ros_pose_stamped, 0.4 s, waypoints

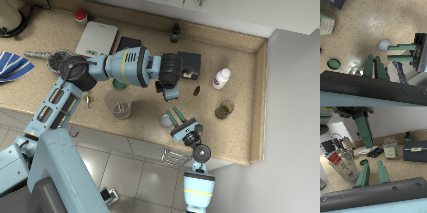R 570 203 126, 2 100 -5, 100 -3 -6, 22. L 573 260 174, 0 -1 -100, -29 -96 1, 7. Base. Camera 323 0 962, 24 28 -93, 84 -55 5
right_pose: {position: {x: 0.5698, y: 0.2032, z: 0.1263}, orientation: {x: -0.533, y: -0.492, z: -0.479, w: 0.495}}
right_gripper: {position: 0.0217}
left_pose: {position: {x: 0.5734, y: 0.2603, z: 0.1736}, orientation: {x: 0.989, y: -0.147, z: 0.003, w: 0.006}}
left_gripper: {position: 0.0066}
base: {forward: 0.0000, left: 0.0000, turn_left: 0.000}

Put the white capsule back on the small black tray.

right_pose: {position: {x: 0.5317, y: 0.1536, z: 0.1277}, orientation: {x: -0.720, y: -0.419, z: -0.348, w: 0.431}}
left_pose: {position: {x: 0.5679, y: 0.3367, z: 0.1765}, orientation: {x: 1.000, y: -0.010, z: 0.003, w: 0.006}}
left_gripper: {position: 0.0044}
base: {forward: 0.0001, left: -0.0001, turn_left: 0.000}
